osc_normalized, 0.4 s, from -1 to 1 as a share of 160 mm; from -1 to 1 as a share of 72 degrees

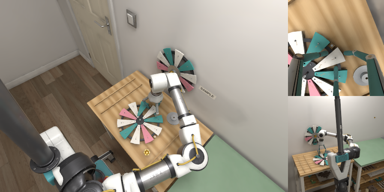R 599 -33 28, 2 3 -100, 46 -89 -2, 57, tips 0 -35 199, 30 17 199, -30 17 199. Camera 223 -313 867, 40 39 -83, 71 -71 1

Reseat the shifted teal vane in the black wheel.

[-0.072, 0.261, 0.112, -0.010, 0.062, 0.195, 0.35, 0.000, 0.000, 0.000, 0.000, 0.000, 0.000, 0.000, 0.000, 0.000]
